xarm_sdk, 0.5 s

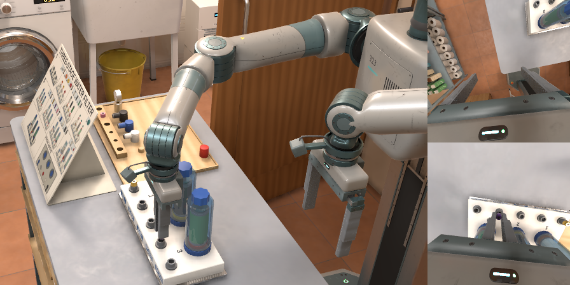R 712 56 94, 0 0 -100, 5 -100 0, 16. L 467 354 306, 0 0 -100, 0 -100 0, 128. Base. Camera 1021 1113 1110, -31 -76 -57, -94 34 6
right.set_servo_cartesian([711.6, 56.3, 93.5, 179.9, -0.2, 3.1])
right.set_gripper_position(103)
left.set_servo_cartesian([467.5, 354.2, 306.3, 179.9, 0.1, 0.0])
left.set_gripper_position(850)
base.move(0.0, 0.0, 0.0)

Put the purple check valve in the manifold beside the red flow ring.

right.set_servo_cartesian([711.4, 55.2, 72.0, 180.4, 0.3, 3.1])
right.set_gripper_position(57)
left.set_servo_cartesian([467.7, 353.5, 306.4, 180.0, 0.0, 0.0])
base.move(0.0, -0.1, 0.0)
